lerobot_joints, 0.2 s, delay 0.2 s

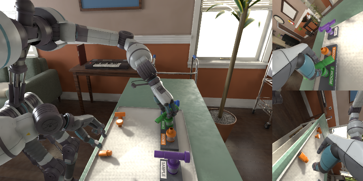R joints 3 54 -9 140 51 -45 -62, 460 -196 99, 64 0 -77, 1 100 0, 25, tips 21 27 153, 22 89 155, 9 54 92. L joints 98 36 -96 103 42 -51 30, 751 12 118, 24 18 -95, -65 76 -2, 19, tips 22 -39 153, 29 -78 154, 6 -79 154. Torso joints 485. Base. Camera 702 -713 592, -14 89 -43, 99 14 -3
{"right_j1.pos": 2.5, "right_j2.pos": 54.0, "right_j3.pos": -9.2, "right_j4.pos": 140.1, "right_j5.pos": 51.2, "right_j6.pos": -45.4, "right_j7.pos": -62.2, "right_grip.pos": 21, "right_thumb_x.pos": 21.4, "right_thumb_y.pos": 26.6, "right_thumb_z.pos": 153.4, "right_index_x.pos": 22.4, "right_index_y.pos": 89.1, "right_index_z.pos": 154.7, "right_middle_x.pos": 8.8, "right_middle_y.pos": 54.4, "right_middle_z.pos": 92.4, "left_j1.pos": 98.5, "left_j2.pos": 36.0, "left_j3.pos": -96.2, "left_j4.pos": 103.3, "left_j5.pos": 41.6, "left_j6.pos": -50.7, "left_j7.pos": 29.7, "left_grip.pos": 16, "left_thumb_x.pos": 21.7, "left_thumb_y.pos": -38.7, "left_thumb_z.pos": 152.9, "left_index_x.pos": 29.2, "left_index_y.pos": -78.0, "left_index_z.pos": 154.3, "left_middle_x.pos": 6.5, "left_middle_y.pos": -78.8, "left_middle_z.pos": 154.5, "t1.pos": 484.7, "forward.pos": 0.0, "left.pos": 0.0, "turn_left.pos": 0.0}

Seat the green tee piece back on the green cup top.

{"right_j1.pos": 2.5, "right_j2.pos": 54.1, "right_j3.pos": -9.2, "right_j4.pos": 140.1, "right_j5.pos": 51.2, "right_j6.pos": -45.3, "right_j7.pos": -62.2, "right_grip.pos": 21, "right_thumb_x.pos": 21.7, "right_thumb_y.pos": 26.9, "right_thumb_z.pos": 153.6, "right_index_x.pos": 22.4, "right_index_y.pos": 89.5, "right_index_z.pos": 154.9, "right_middle_x.pos": 8.3, "right_middle_y.pos": 54.5, "right_middle_z.pos": 92.7, "left_j1.pos": 103.9, "left_j2.pos": 37.2, "left_j3.pos": -100.8, "left_j4.pos": 96.5, "left_j5.pos": 71.7, "left_j6.pos": -37.2, "left_j7.pos": -1.9, "left_grip.pos": 4, "left_thumb_x.pos": 24.6, "left_thumb_y.pos": -65.3, "left_thumb_z.pos": 143.5, "left_index_x.pos": 29.0, "left_index_y.pos": -60.4, "left_index_z.pos": 148.4, "left_middle_x.pos": 6.7, "left_middle_y.pos": -69.5, "left_middle_z.pos": 151.2, "t1.pos": 484.7, "forward.pos": 0.0, "left.pos": -0.1, "turn_left.pos": 0.0}
